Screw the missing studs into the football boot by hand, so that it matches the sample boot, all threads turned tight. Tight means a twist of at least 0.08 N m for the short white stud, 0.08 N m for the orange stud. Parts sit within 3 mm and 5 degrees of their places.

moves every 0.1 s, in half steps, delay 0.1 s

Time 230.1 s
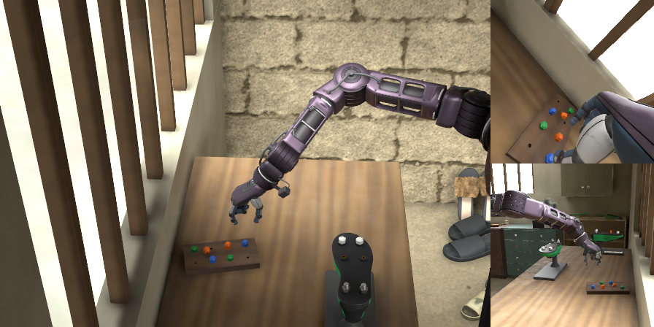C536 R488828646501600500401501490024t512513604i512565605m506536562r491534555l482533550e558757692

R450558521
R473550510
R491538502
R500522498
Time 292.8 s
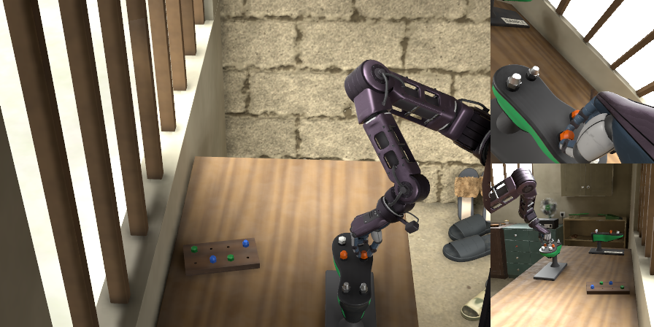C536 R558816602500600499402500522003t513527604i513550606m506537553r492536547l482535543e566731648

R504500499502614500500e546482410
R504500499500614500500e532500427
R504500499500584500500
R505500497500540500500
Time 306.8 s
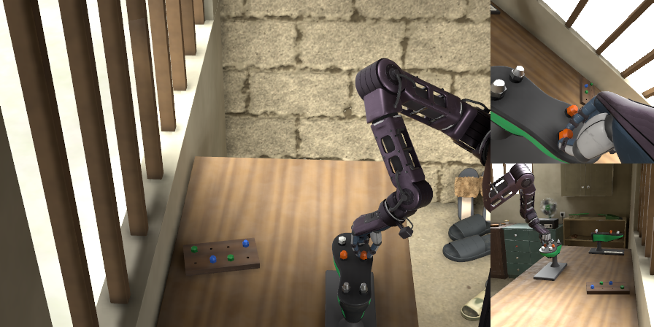C536 R558816602500600499410500544003t514528604i514551606m506538553r491535547l482534543e572727639

R502498499502598499500e514512448
R503498497502552500500
hold
hold
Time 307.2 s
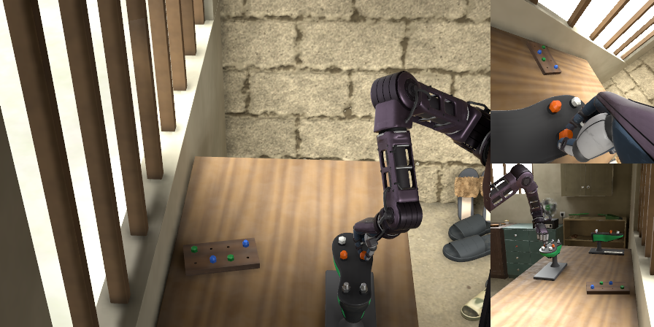C536 R559816602499600500448500585003t514528604i514550606m506538553r491535547l482534543e574729632

R502498499500496500500t503517494i502482493r500501500
R502498499500490500500t501507498i500493498
R502498499500478500500t500499500i500501500r500499500
R502498499500464500500t500497500i501503500r500499500
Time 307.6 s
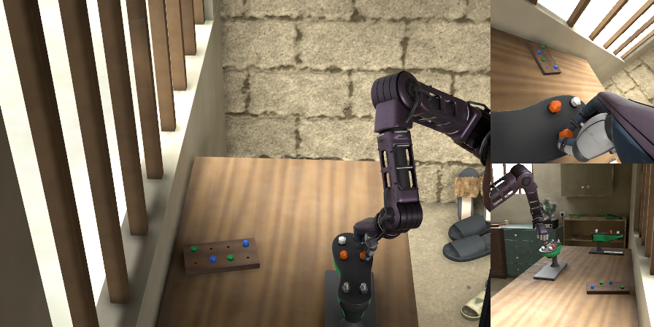C536 R558816602499600500443500582004t515527605i513551606m506538552r491536547l482534543e574728633

R502498499500434500500t500495500i501504500
R502498500500406500500t499494500i500505500m500499504r500499502l500499503
R504498501500392500500t498496500i499504499m500498506r500499505l500499502
R504498501500390500500i499502500m500498506l500499505e462510590
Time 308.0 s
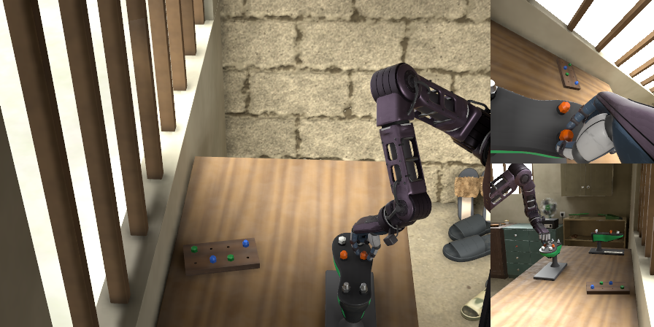C536 R558816602500600500409500541012t514522605i514556606m506537554r492534548l482534544e573724642

R504500499500390500500t499500500i499500500m500500505e439544617
R502500499500390500500m500501504r500500502e434574641
R500500498498390500500m500500502r500500502e444596649
R500500498498390500500m500500502l500500501e462606645
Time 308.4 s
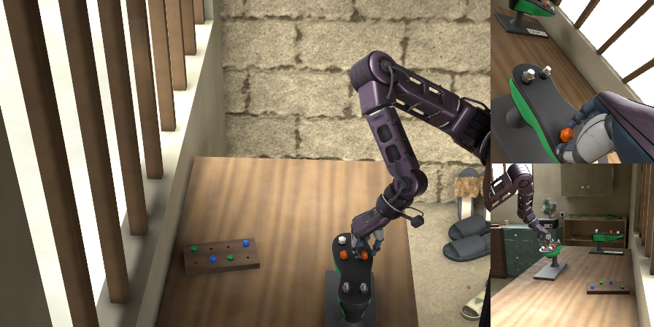C536 R559816602501600500404501471013t513521605i513558606m506536560r492534552l482533548e564732661

R500500500500394502500m500501501r500500502l500500501e484590620
R500500502500400502500l500500501
R500500498500408500500l501500501
R499498496498418500500r500500501e505506522
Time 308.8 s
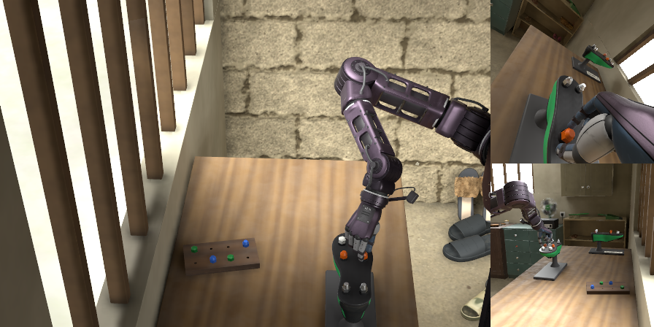C536 R559816602500600501460501408013t513521605i513557606m506537562r492534555l482533549e560749687

R499498498498424500500e496530516
R498500500500424500500
R500500500500420500500
R502498499500416500500
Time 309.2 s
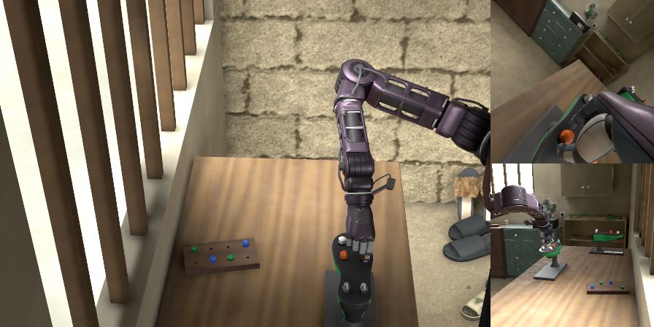C536 R558816602500600500508500400013t513521605i513557606m506537562r492534555l482533550e559754688

R505500497500404500500
R505500497500392500500
R502500499500388500500e480520419
R502500499498398500500e488500421
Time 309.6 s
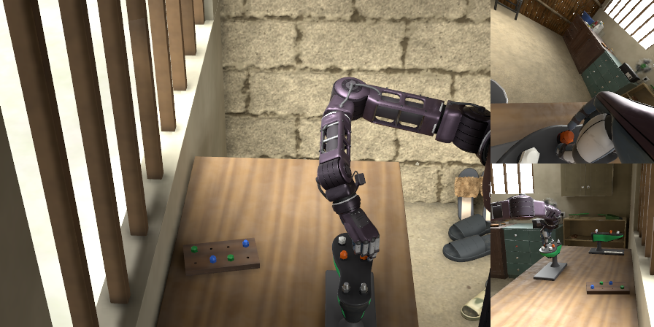C536 R559816602500600501570500428013t513521605i513557606m506537562r492534556l482533550e555762680

R504498499498438500500
hold
R501500502501496502500
R502500500
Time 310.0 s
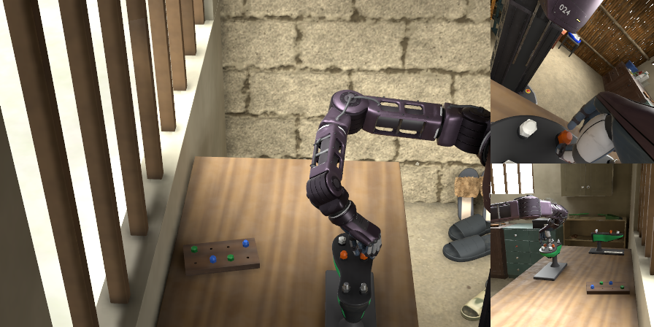C536 R559816602501600500595499469013t513521605i513557606m506537562r492534556l482533550e553762669

hold
hold
hold
R502500500
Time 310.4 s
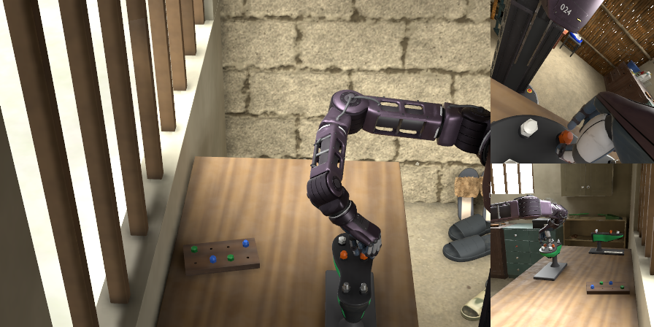C536 R559816602500600500595500469013t513521605i513557606m506537562r492534556l482533550e553762668

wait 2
R502500499500496500500t499502500i500498500
R502500499500476500500t499505500i500494500e502484476
R502500499500456500500t500505500i501494500e508452450
R502498499500458500500t500505500i501493500e513438445
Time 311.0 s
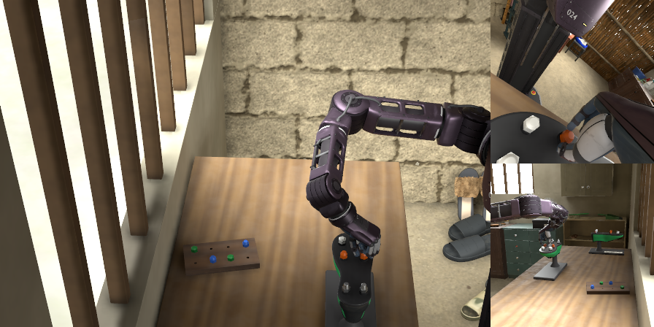C536 R558817602500600500599500485007t512525605i513553606m506537562r492534556l482533550e553758663

R502498499500470500500i501493500e514448456
R502498500500484500500t500504499i500495499
Rt501513496i502488495m500500498r500500498l500500499
Rt502521492i504481491m500500497l500500498
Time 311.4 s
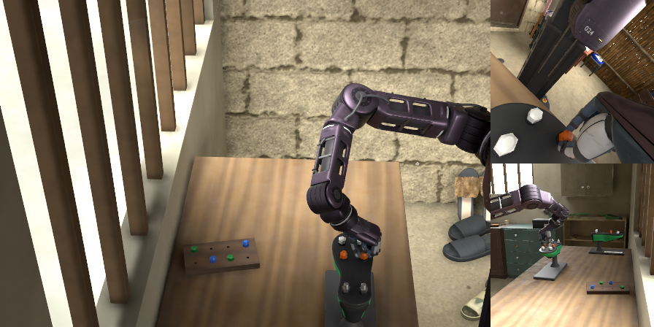C536 R559816602501600500600499499005t513526605i513550606m506537562r492534555l482533549e555752657

R502500500500504502500t502523491i504478489r500500497
R504498501501524502500i501477489m500500497l501500498
R503498503502548500500t508521492r500500498l501500498e495510546
R502498499500580500500t511521492m500500497r500500498e493530581
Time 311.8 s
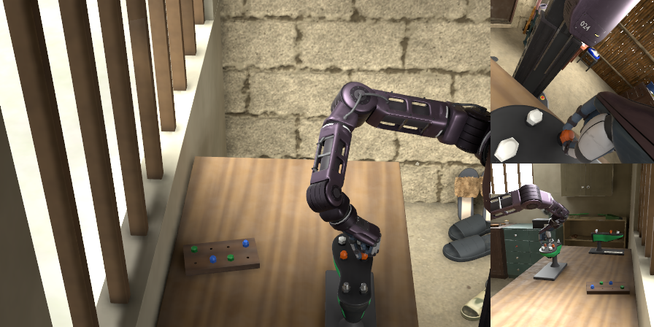C536 R559817602500600501598500482002t508528604i515549605m506537558r492534552l483533547e555752662

R500498498500604500500t511522491i503479490r500500498l500500498e498536602
R500498500500618502500
R502498500500616502500t505522491m500500498r500500498l500500498e520496591
R504498501498604500500
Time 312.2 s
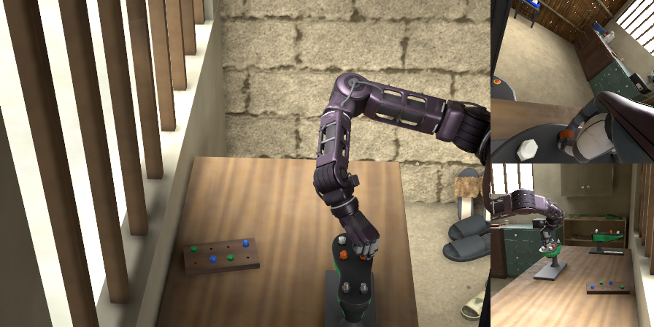C536 R558817602499600501555501416003t515528604i513550605m506537556r492534550l482533545e556755681

R504498501498588500500e523456534
R504498499500580500500t502521492m500500498r500501498l500501499
R504498501500572500500
R506498501500564500500e516458493
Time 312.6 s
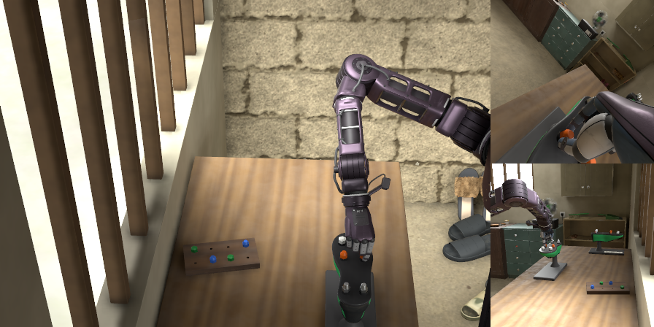C536 R558817602501600500498500400003t514528604i513550605m506537554r492534548l482534544e561743684

R506498501500560500500e500508508
R504498501500562500500e487544513
R504498501501584502500e476560496
R504498501501608502500
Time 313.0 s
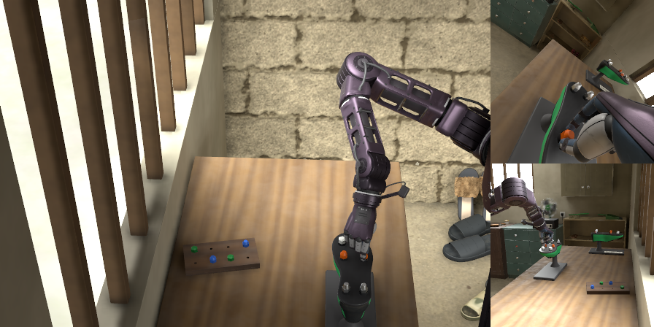C536 R558817602501600500458501409003t513528604i513551606m506537553r492534548l482534543e561746685

R502498499500618502500e483492416
R505498497500620502500e503440375
R504498499501622502500e531404353
R504498501503622503500e559394345
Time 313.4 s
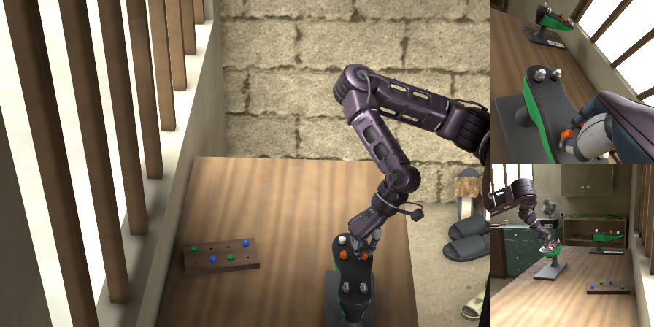C536 R558817602501600499402501482003t513529604i513551606m506537553r492534548l482534543e560740662

R504498501503622503500e578408352
R502496500503620503500e575440376
R502496500501622502500e551480405
R502496500500614500500e526504434
